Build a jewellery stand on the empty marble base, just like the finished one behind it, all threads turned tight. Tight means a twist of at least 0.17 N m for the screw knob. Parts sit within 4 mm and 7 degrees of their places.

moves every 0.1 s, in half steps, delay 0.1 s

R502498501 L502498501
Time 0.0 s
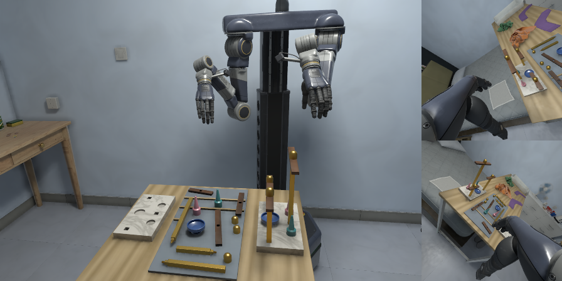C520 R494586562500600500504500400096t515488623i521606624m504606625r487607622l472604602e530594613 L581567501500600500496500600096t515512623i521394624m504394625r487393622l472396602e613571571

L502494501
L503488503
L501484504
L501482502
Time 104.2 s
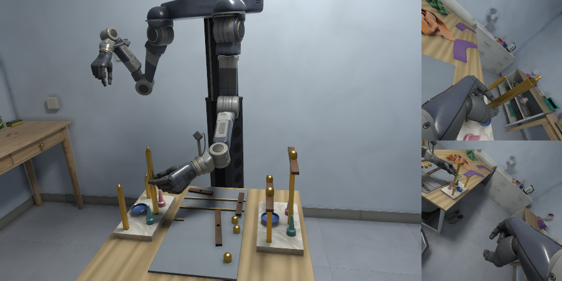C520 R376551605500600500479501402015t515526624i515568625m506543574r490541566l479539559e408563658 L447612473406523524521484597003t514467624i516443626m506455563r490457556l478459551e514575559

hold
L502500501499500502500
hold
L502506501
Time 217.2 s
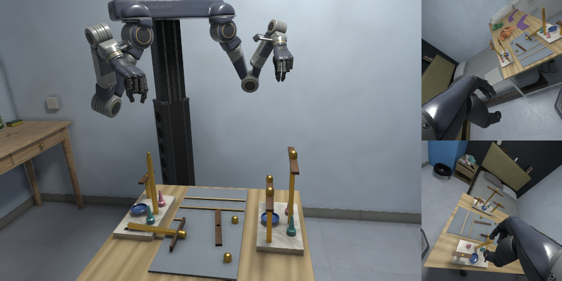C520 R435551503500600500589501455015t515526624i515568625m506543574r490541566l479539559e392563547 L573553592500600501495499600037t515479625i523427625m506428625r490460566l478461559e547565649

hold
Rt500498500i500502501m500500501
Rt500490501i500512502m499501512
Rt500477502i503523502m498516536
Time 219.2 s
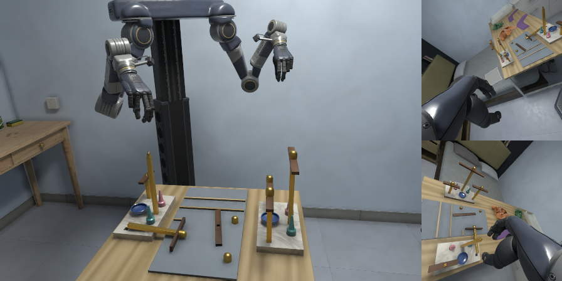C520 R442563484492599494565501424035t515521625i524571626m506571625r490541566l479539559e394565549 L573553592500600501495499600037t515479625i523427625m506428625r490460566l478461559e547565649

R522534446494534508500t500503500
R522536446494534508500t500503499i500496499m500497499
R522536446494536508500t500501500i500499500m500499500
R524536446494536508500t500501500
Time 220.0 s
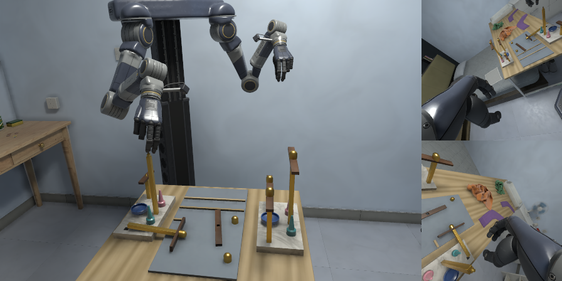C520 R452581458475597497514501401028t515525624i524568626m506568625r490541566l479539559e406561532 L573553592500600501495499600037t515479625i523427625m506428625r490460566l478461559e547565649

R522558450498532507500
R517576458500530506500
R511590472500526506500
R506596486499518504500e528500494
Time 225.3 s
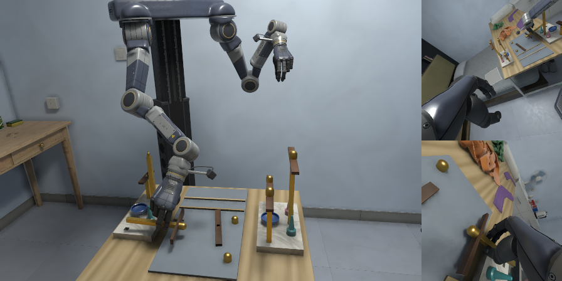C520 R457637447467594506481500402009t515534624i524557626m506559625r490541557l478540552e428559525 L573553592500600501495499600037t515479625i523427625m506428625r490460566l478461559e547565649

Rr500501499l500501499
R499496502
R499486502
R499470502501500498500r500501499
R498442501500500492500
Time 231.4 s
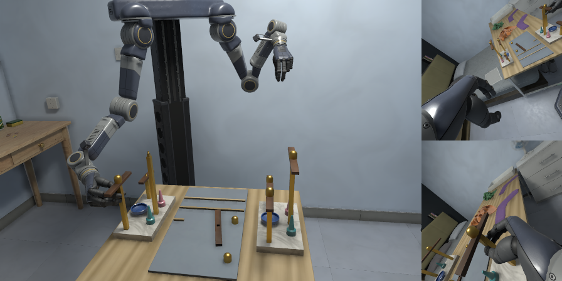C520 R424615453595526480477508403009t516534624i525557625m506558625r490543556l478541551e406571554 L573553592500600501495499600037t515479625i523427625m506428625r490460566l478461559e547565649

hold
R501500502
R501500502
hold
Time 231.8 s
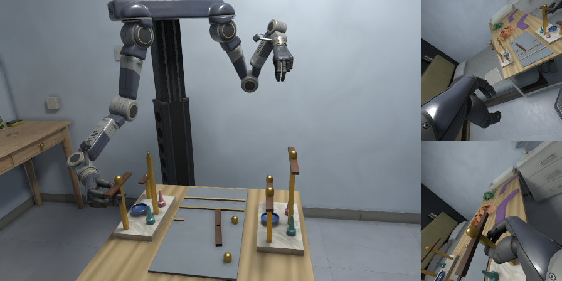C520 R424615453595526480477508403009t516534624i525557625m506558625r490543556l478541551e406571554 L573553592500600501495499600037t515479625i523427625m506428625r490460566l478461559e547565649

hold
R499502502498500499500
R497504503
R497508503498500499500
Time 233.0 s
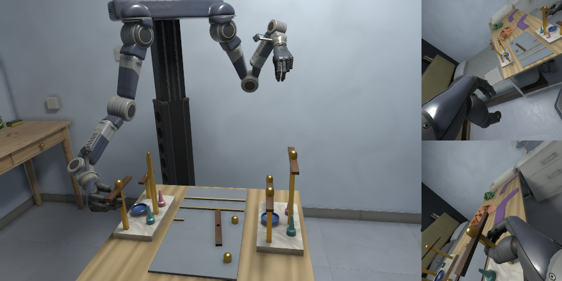C520 R423619453595524480478506403009t516534624i525557625m507558625r490543556l478541551e405570551 L573553592500600501495499600037t515479625i523427625m506428625r490460566l478461559e547565649

Rt502513496i498493498m499495498
Rt501505499i499498499m500498499
Rt500499500i500501500m500501500
Rt500498500i500502500m500502500
Rt500497500i500503500m500503500
Rt500496500i500504500m500504500
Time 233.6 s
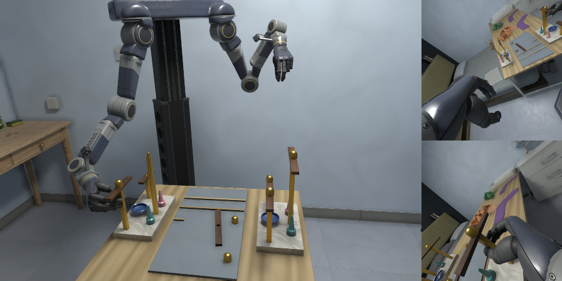C520 R423619453595524480478506403013t516532625i525559626m506560625r490543556l478541551e405570551 L573553592500600501495499600037t515479625i523427625m506428625r490460566l478461559e547565649

Rt499493500i500510500m500508500r500500503l500499503
R499498502m500507500r500499503
R487498504r500498507l501498506
R471496508i499502500r500499504l501499503
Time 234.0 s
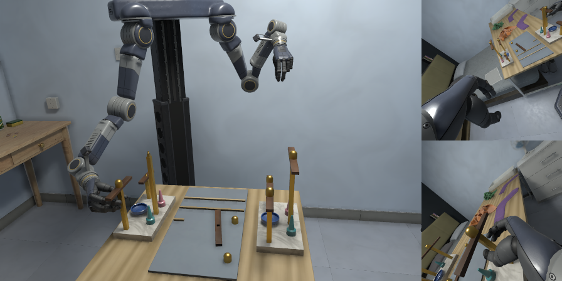C520 R423619453595524480478506403027t516525625i524568626m506567625r490542558l478541553e405570551 L573553592500600501495499600037t515479625i523427625m506428625r490460566l478461559e547565649

R454490513501500502500
R445486517501498504500r500500502l500500502
R459468526502490514500
R484452533503484524500r500500502
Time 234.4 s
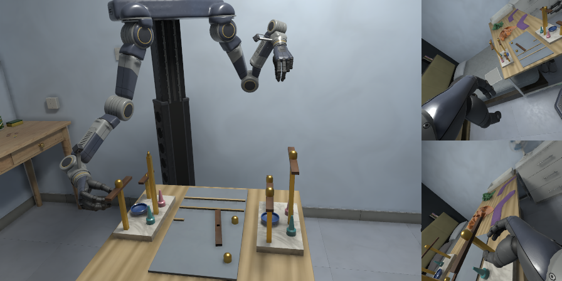C520 R414618456595525481478506403030t515524625i524570626m507569625r490541562l479539556e402569551 L573553592500600501495499600037t515479625i523427625m506428625r490460566l478461559e547565649

R506444538504482528500r500500502l500500502
R519442538504480530500
R520442536502480531500
R520442536500480529500r500499501e523510516
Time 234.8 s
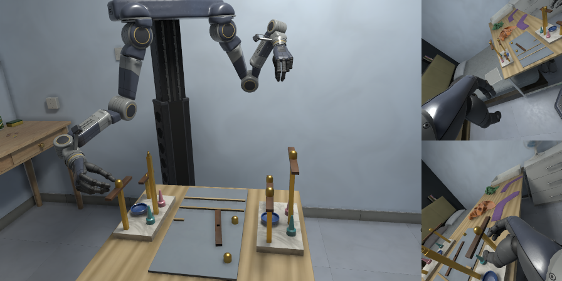C520 R414607464589545494490506401030t515524625i524570626m507569625r490541565l478539559e404571561 L573553592500600501495499600037t515479625i523427625m506428625r490460566l478461559e547565649

R520442536498480530500l501500500e525508510
R520444536498480530500
R521442538498480530500
R521442538496480530500
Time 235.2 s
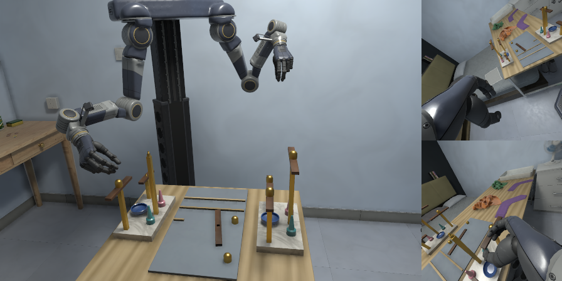C520 R418595472576565506504505400030t515524625i524570626m507569625r490540566l479539559e409573564 L573553592500600501495499600037t515479625i523427625m506428625r490460566l478461559e547564649

R521444538494478531500
R523444537493478529500e490498503
R523444537493480529500e488498501
R523444537491480527500e489498497
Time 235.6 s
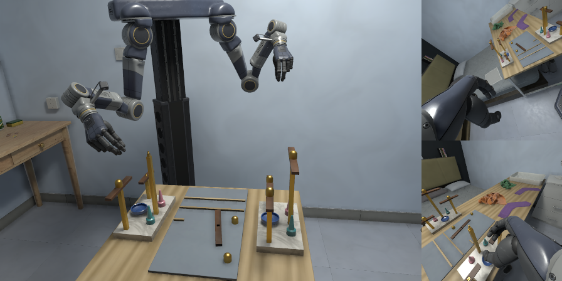C520 R423583480557581513518504402030t515524625i524570626m507569625r490540566l479539559e409573565 L573553592500600501495499600037t515479625i523427625m506428625r490460566l478461559e547565649

R523444539491480527500
R521446540489480528500
R523446539489480528500
R523446539489480526500
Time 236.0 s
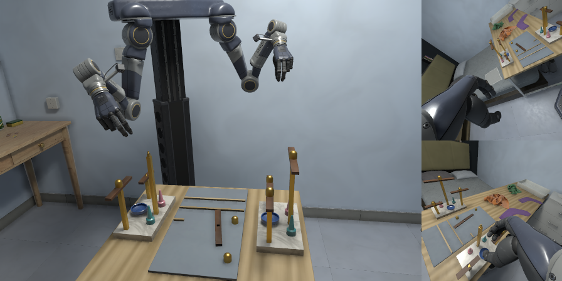C520 R427571489535593514532502405030t515524625i524570626m507569625r490540566l479539559e406573564 L573553592500600501495499600037t515479625i523427625m506428625r490460566l478461559e547565649

R521446540487480527500
R521448540486480525500
R521450538486480523500
R518456534487484520500
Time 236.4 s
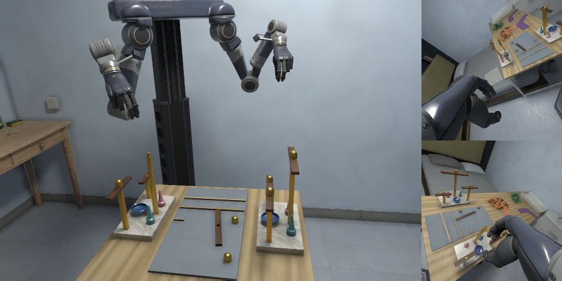C520 R432558498511599506547501412030t515524625i524570626m507569625r490540566l479539559e400570558 L573553592500600501495499600037t515479625i523427625m506428625r490460566l478461559e547565649

R512468528490488515500
R507480517494492510500e478486481
R502490508e485492490
Re495498497
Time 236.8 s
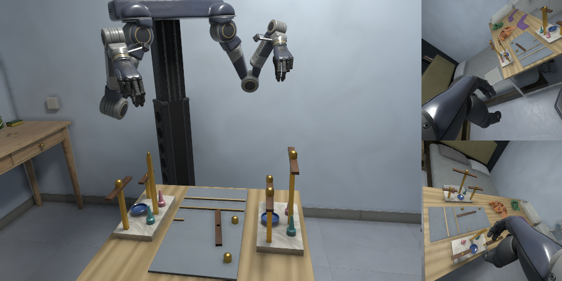C520 R434552502500600500554500416030t515524625i524570626m507569625r490540566l479539559e396567554 L573553592500600501495499600037t515479625i523427625m506428625r490460566l478461559e547565649

hold
hold
B500500499
B500500494
B500500485
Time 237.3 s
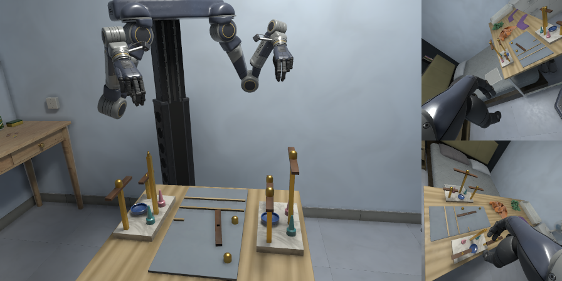C520 R434552503500600500554500416030t515524625i524570626m507569625r490540566l479539559e395567554 L573553592500600501495499600037t515479625i523427625m506428625r490460566l478461559e547565648

B500500477
B500500470
B500500463
B500500456
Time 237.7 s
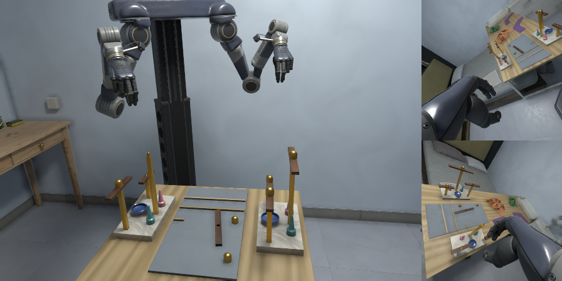C520 R427552504500600500548500412030t515524625i524570626m507569625r490540566l479539559e391567557 L571553585500600501501499600037t515479625i523427625m506428625r490460566l478461559e549565643

B500500450
B500500444
B500499439
B500499434
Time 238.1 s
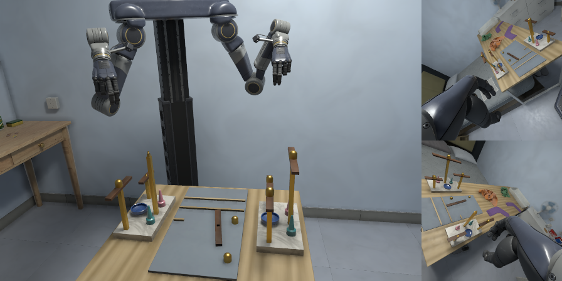C520 R410552511500600500534500406030t515524625i524570626m507569625r490540566l479539559e383567569 L565553568500600501517499599037t515479625i523427625m506428625r490460566l478461559e552565629

B500500429
B500500426
B500500424
B500500421
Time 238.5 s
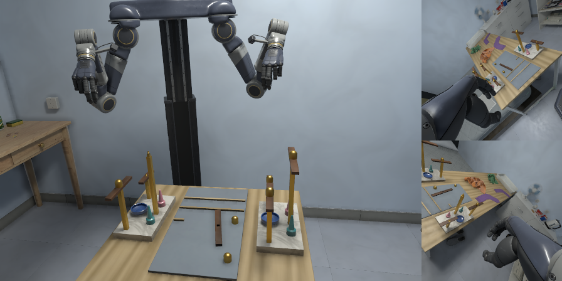C520 R388552523500600500513500401030t515524625i524570626m507569625r490540566l479539559e374567586 L552553546500600501538499593037t515479625i523427625m506428625r490460566l478461559e552565608

B500500419
B500499419
B500499420
B500500420
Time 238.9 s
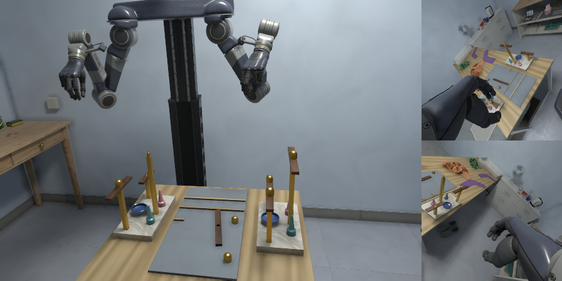C520 R365552547500600500485500401030t515524625i524570626m507569625r490540566l479539559e368567613 L528553523500600501562499579037t515479625i523427625m506428625r490460566l478461559e545564580

B500500422
B500499424
B500499427
R501500502 B500500431
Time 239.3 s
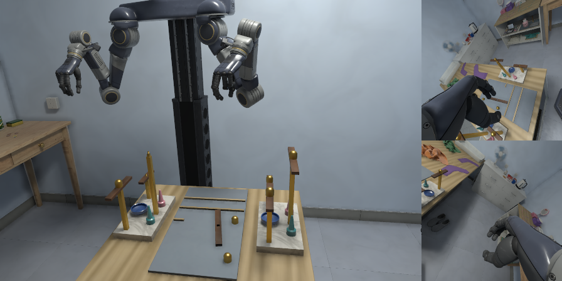C520 R350552571500600500462500408030t515524625i524570626m507569625r490540566l479539559e370567635 L503553509501600501579499561037t515479625i523427625m506428625r490460566l478461559e533564560

B500500435
B500500440
B500500446
B500500452
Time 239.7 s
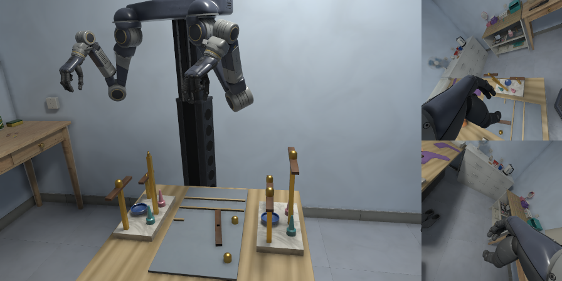C520 R344552591500600500446500416030t515524625i524570626m507569625r490540566l479539559e374567648 L484553503501600500589499547037t515479625i523427625m506428625r490460566l478461559e524564550

B500500458
B500500464
B500500472
B500500480
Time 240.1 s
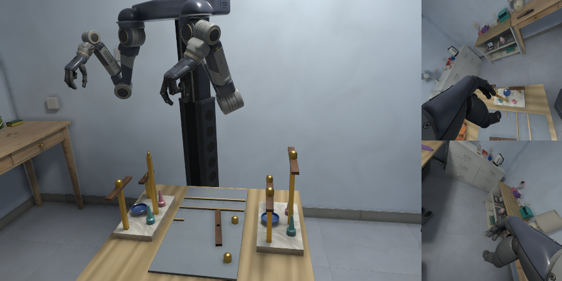C520 R341552608500600500435500424030t515524625i524570626m507569625r490540566l479539559e380567660 L467553500501600500594499533037t515479625i523427625m506428625r490460566l478461559e513564540

B500500487
hold
hold
hold
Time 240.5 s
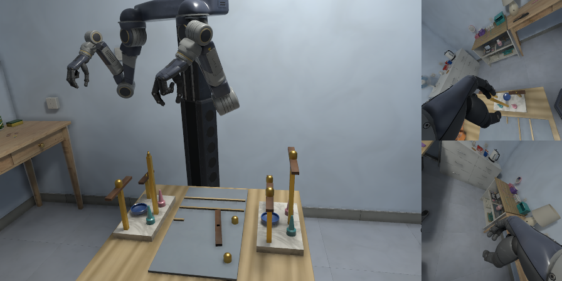C520 R341552612500600500432500427030t515524625i524570626m507569625r490540566l479539559e381567662 L463553500501600500595499530037t515479625i523427625m506428625r490460566l478461559e511565539

hold
hold
L494506493500496500500i500499500m500499500e507498502
L484516481500492500500e514496505
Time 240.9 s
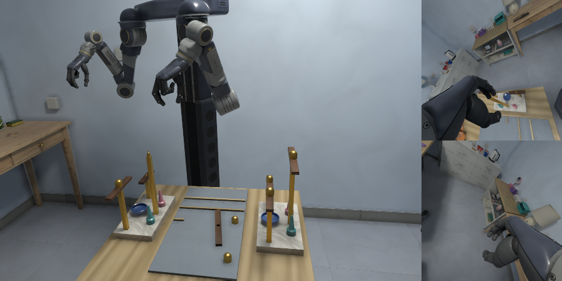C520 R341552611500600500432500427030t515524625i524570626m507569625r490540566l479539559e380567662 L462553499501600500595499531037t515479625i523427625m506427625r490460566l478461559e512564539

L471532464500488500500e516494506
L461544449498482501500e501500504
L452552441498478501500e483508498
L447556436498476501500e474510495
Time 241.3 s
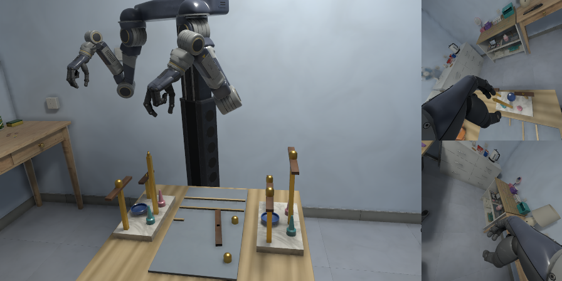C520 R341552611500600500432500427030t515524625i524570626m507569625r490540566l479539559e381567662 L456561490501600500591499541038t515479625i523427626m506427625r490460566l478461559e513564540

L444558433498474501500e468510490
L446558434498474501500e464510489
L446558434499474502500
L446558434499474502500
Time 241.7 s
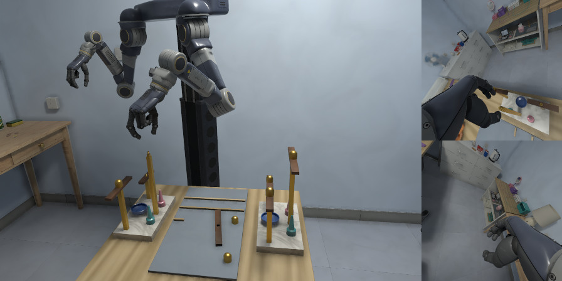C520 R341552611500600500432500427030t515524625i524570626m507569625r490540566l479539559e380567662 L443574475501600501582499558038t515479625i523426626m506427625r490460566l478461559e507565537

L446558432498474501500
L446556432496476501500
L449554437496476501500
L454548446498478501500
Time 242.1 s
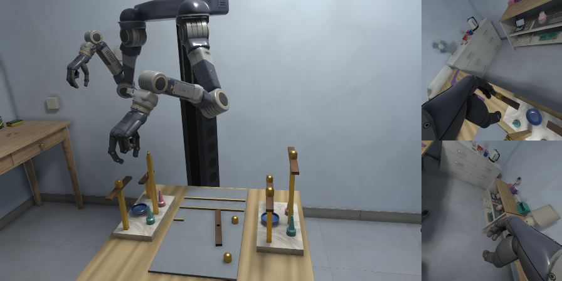C520 R341552611500600500432500427030t515524625i524570626m507569625r490540566l479539559e381567662 L431587460500600501569499572038t515479625i523426626m506427625r490460566l478461559e500564531

L470540465498486501500
L487528485e494498493
L497514497
hold
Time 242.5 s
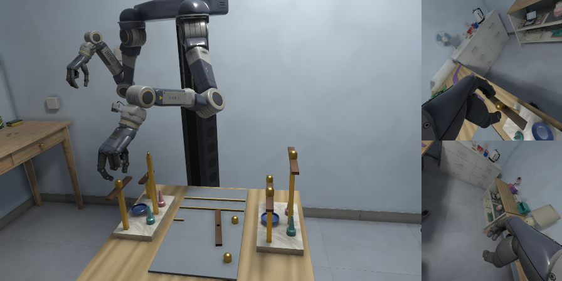C520 R341552611500600500432500427030t515524625i524570626m507569625r490540566l479539559e380567662 L425595453500600500563499578038t515479625i523426626m506427625r490460566l478461559e496563526

hold
hold
L501500502500498500500
hold
hold
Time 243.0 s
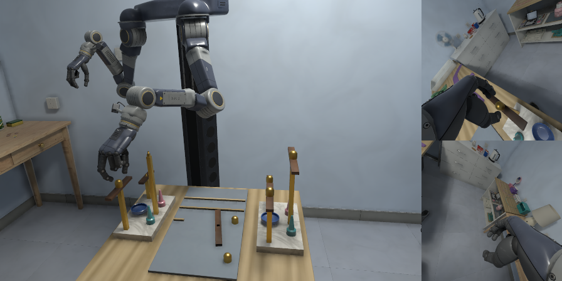C520 R341552611500600500432500427030t515524625i524570626m507569625r490540566l479539559e380567662 L425596453500600500563500578038t515479625i523426626m506427625r490460566l478461559e495563527

hold
L502498501
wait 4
L502506499
L504514499
L502520499
